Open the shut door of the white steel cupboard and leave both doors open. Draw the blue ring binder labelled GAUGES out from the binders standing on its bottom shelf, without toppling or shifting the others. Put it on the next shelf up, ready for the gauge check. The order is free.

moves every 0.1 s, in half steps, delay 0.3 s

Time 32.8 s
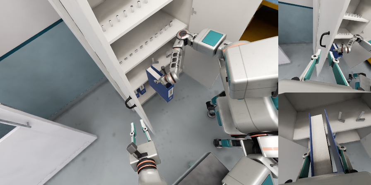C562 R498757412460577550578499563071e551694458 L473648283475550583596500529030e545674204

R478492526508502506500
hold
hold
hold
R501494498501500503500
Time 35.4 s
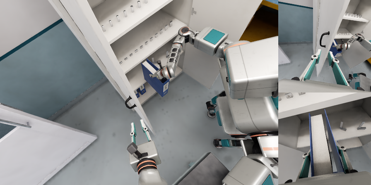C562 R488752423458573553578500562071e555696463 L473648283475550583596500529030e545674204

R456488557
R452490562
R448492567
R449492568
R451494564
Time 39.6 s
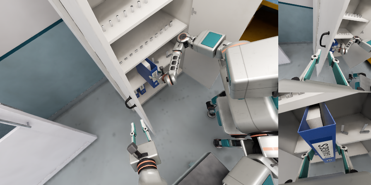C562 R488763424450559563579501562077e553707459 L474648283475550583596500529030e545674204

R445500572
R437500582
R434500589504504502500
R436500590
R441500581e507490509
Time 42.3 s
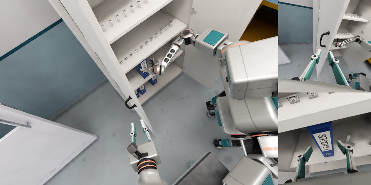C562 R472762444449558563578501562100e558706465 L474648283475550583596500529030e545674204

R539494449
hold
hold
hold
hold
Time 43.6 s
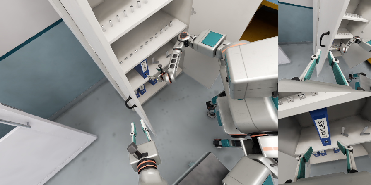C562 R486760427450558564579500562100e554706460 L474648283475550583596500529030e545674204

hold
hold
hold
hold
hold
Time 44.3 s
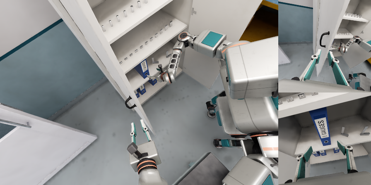C562 R486760427450558564579500562100e554706460 L474648283475550583596500529030e545674204

done
